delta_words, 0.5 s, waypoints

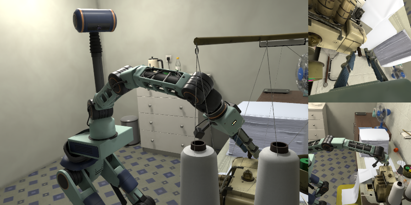R 277 327 705, 60 76 24, -36 -1 93, 36. Camera 1301, -1 22 98, 100 6 0

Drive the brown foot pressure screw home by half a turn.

R right 0 tipaway 0 close 36
